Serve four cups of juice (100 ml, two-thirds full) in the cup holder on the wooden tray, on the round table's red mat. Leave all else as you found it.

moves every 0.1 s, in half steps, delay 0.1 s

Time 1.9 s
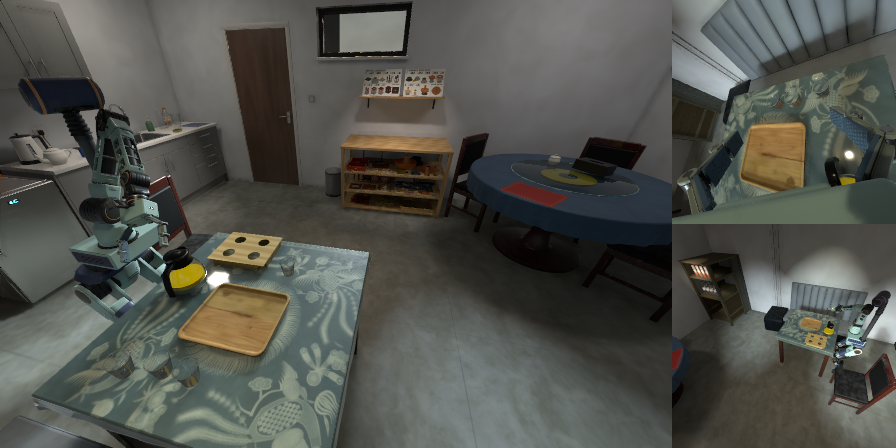C531 R341627414532563429407536490138e270544526

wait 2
R497502497499498503500
R490504493497496508500
R483506488496494515500
R476510487496492520500
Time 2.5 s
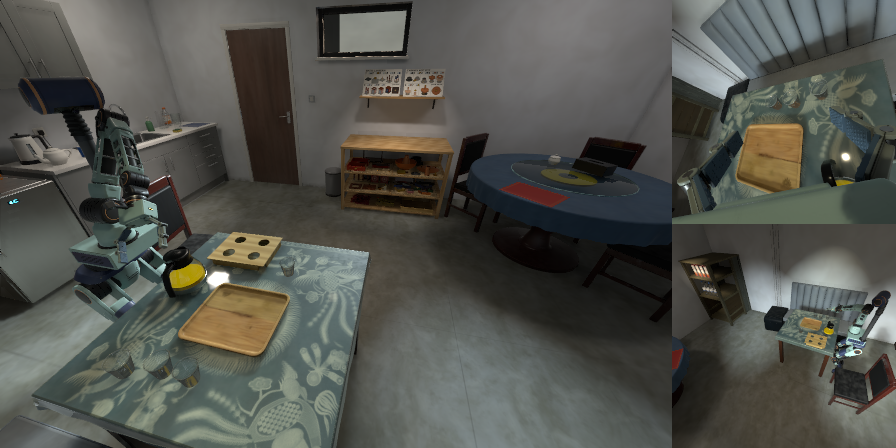C531 R340627413531563429406532488138e270544525

R470512483496488524500
R464514479494486531500
R458516475492482536500
R453518475492480541500
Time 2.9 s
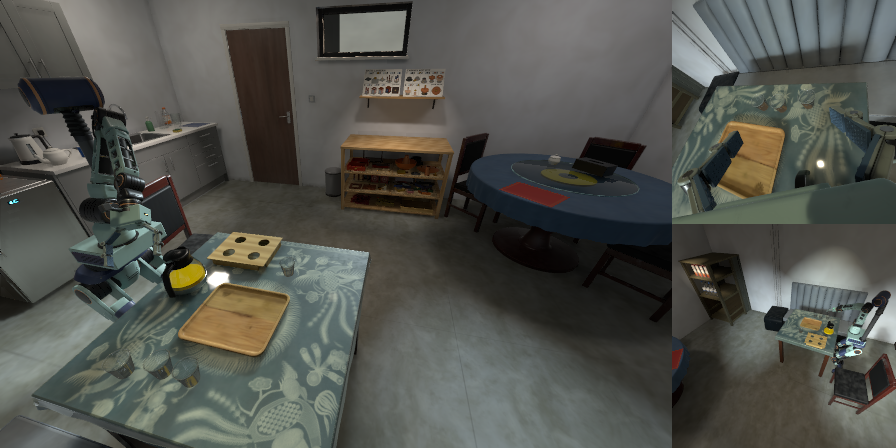C531 R333630409524566429403511477138e270542522

R447518471494476545500e506490475
R445518470494472549500
R444520469494466553500
R452522472496460553500
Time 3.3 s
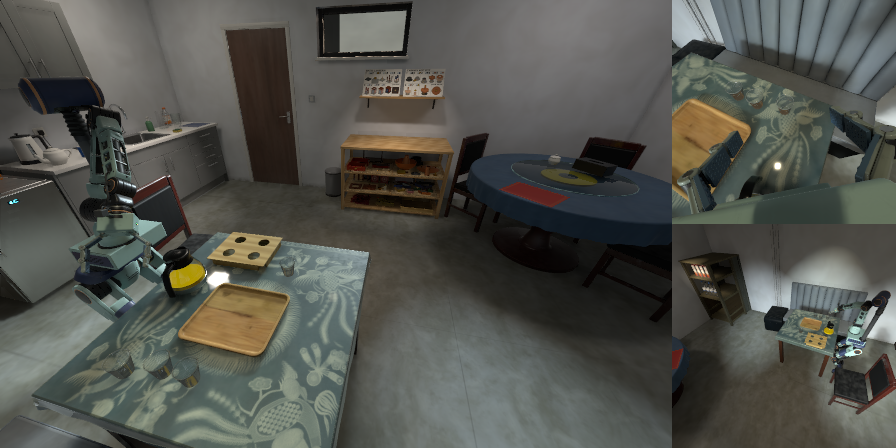C531 R321634403514569429412476458138e271540516

R479520479499456542500
R525516493503456521500e466476434
R569512512506464495500e463480433
R595508529513476476500e468484440
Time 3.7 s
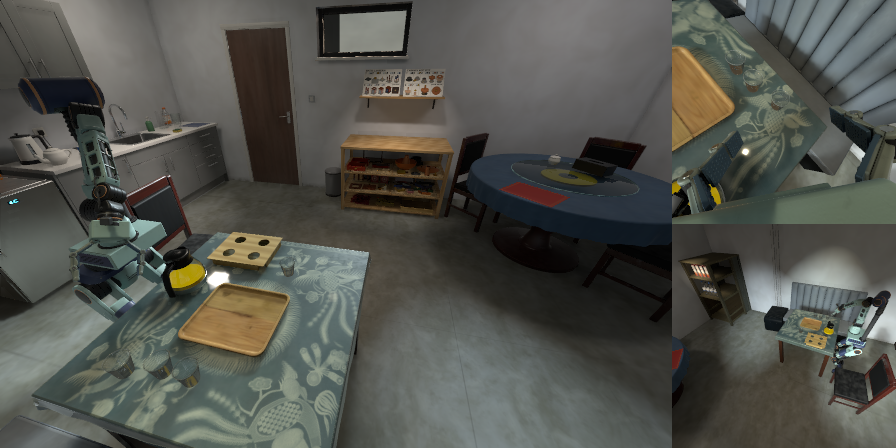C531 R321638399520573435439457434138e266535504

R608504543518482468500e477488445
R607504552521486464500e484492446
R608506563525486464500e489494443
R606510572531486466500e499498441
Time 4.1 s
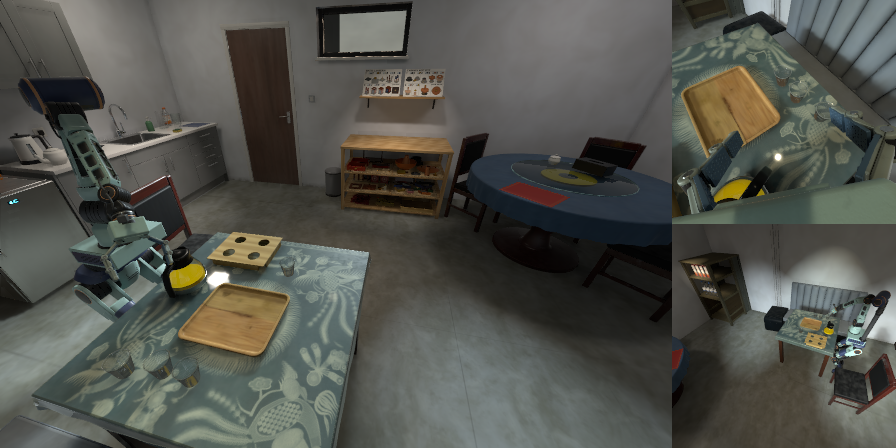C531 R347640412548573452442486420138e261532487

R602512579534486469500e507500439
R597514587538486472500
R589520598539486475500
R581524604542486481500e538508448
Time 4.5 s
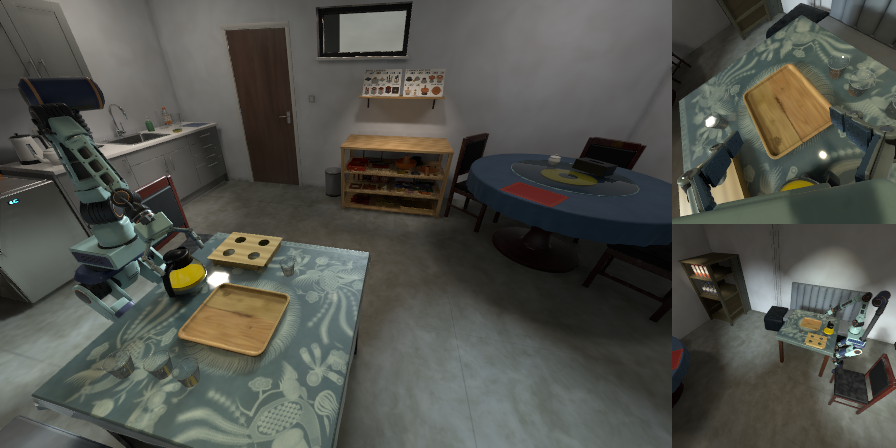C531 R366642428565572474449515415138e263532478

R575528611542486485500e547512454
R566534619543484489500e556516459
R553538621543486493500e559518466
R542542626541486499500e565522474
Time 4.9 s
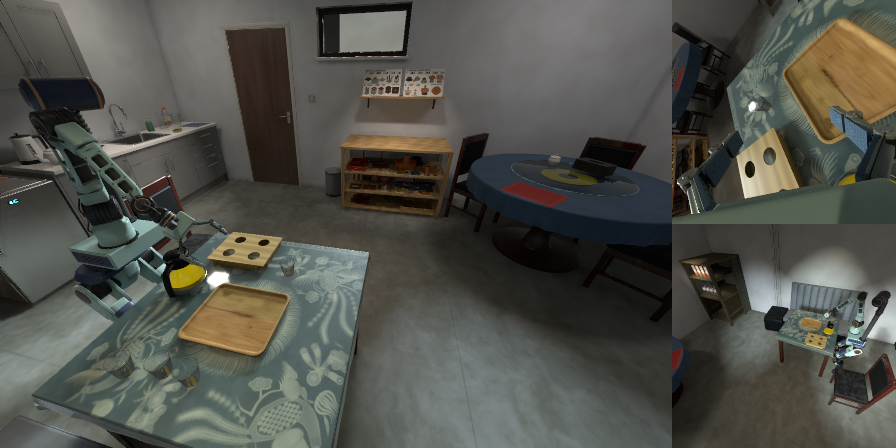C531 R381649453572569504461546420138e272535467

R534542623538484502500e569524484
R524544619535480504500e575528492
R518546606527474505500e577532500
R514548588515468500500e580536507
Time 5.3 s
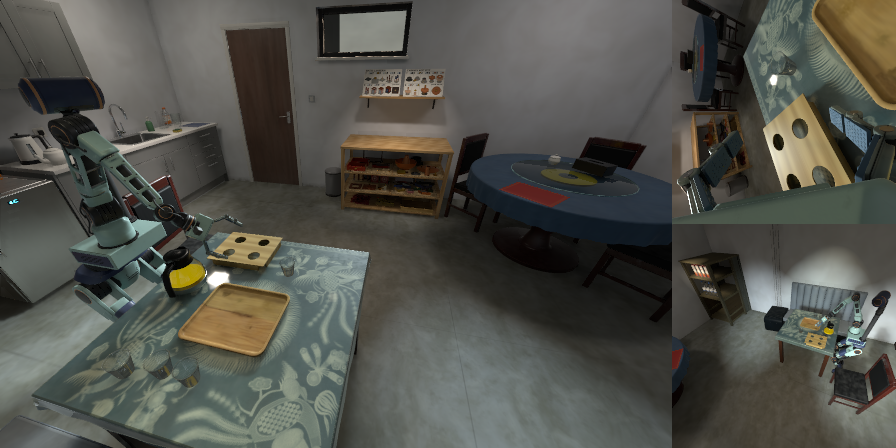C531 R388659479568566532469565431138e288540464

R510550566503458492500e582540515
R507546539490448483500e577544520
R504542514479444474500e570544523
R499540498472442469500e563542528
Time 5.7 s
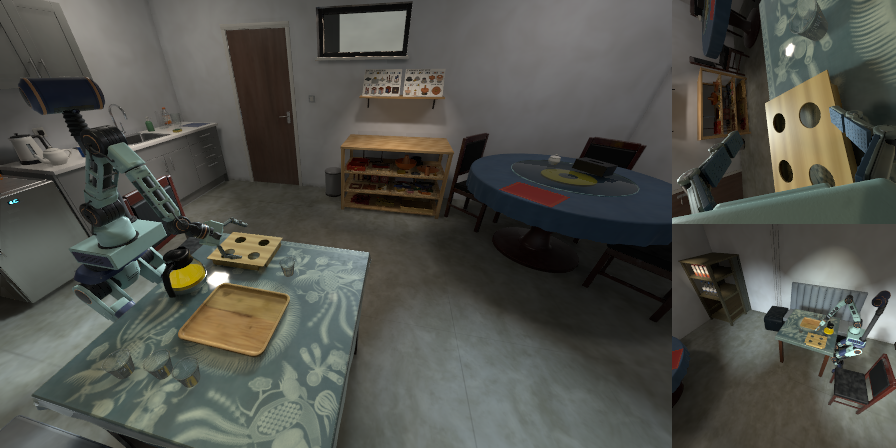C531 R390670491558562553500565424138e305549467

R494536492471444469500e555540530
R490532487471444469500e550540532
R485528487474444472500e544540535
R480526489475446474500e539538537
